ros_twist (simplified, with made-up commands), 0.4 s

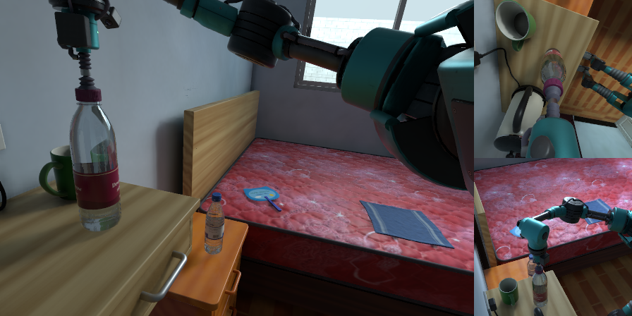R 540 -158 1029, 0 0 -100, -87 -49 0, 0. Camera 238 150 1074, 22 -92 -33, -96 -26 9

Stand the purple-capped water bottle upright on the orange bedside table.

twist: {linear: {x: -0.021, y: -0.075, z: 0.080}, angular: {x: 0.00, y: 0.00, z: 0.00}}
gripper: {position: 0.000}
